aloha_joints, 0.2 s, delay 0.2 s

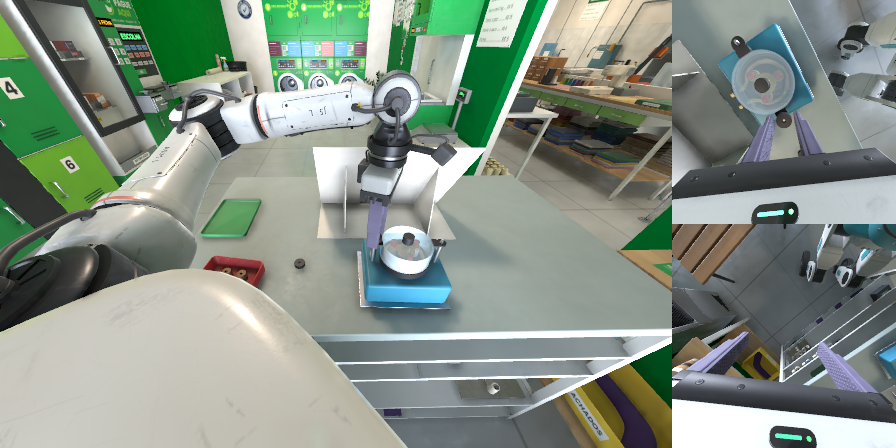R joints -27 125 50 99 -56 101 -145, 397 -333 1138, 0 0 -100, 0 100 0, 128. L joints 104 57 -90 108 -79 99 -14, 429 272 1005, 0 0 -100, -91 -42 0, 37. Torso joints 343. Base. Head 48 39. Camera 127 64 1323, 52 58 -63, 74 -67 0
[1.817, 0.998, -1.568, 1.878, -1.376, 1.729, -0.242, 0.29, -0.466, 2.181, 0.867, 1.729, -0.978, 1.755, -2.533, 1.00, 0.343, 0.000, 0.000, 0.000, 0.837, 0.679]

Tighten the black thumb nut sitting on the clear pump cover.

[1.858, 0.998, -1.616, 1.879, -1.360, 1.708, 0.638, 0.29, -0.465, 2.182, 0.867, 1.728, -0.977, 1.755, -2.533, 1.00, 0.342, 0.000, 0.000, 0.000, 0.836, 0.680]
